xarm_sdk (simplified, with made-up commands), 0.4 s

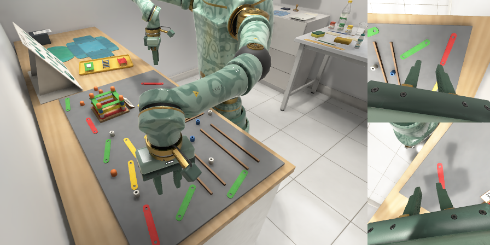R 370 -74 116, 0 0 -100, 35 94 0, 32. L 515 630 118, 1 -1 -100, 100 7 1, 33. Base. Camera 573 932 550, -24 -74 -63, -94 33 -2
right.set_servo_cartesian([370.3, -73.5, 116.0, 179.8, 0.0, 159.4])
right.set_gripper_position(247)
left.set_servo_cartesian([514.9, 629.8, 118.0, 179.4, 0.8, 94.2])
left.set_gripper_position(254)
base.move(0.0, 0.0, 0.0)

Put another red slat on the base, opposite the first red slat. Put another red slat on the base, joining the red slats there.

right.set_servo_cartesian([370.1, -73.9, 116.1, 179.8, 0.0, 159.4])
right.set_gripper_position(242)
left.set_servo_cartesian([514.6, 629.4, 118.4, 179.5, 0.7, 94.3])
base.move(27.6, 29.5, -1.3)
